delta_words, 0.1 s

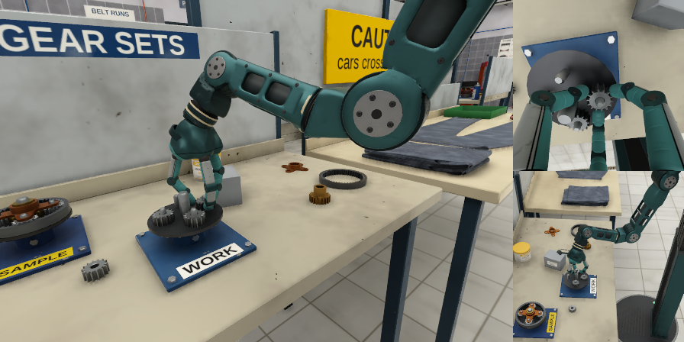R -118 213 494, 1 100 0, 100 -1 -2, 35, tips 0 -24 152, 23 13 152, -23 13 152. Base. Camera 295, -2 31 95, 100 5 0

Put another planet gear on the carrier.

R down 4 tipaway 0 open 1t500497499i501501499m498501499
